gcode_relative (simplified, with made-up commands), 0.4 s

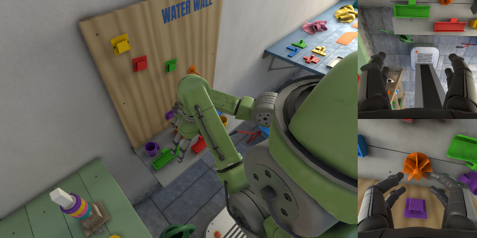R 589 -2 801, 20 4 -98, -22 97 0, 55, tips 18 -36 147, 18 35 147, -18 35 147, -18 -35 147. L 369 125 987, 0 0 -100, 0 -100 0, 126, tips 18 74 147, 18 -74 147, -18 -74 147, -18 74 147. Base. Camera 101 379 1559, 52 -39 -76, -65 -76 -5

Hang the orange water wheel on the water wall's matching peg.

T1 G91 G1 X0.1 Y0.5 Z-1.0 A0.0 B0.0 C0.0 S55.6
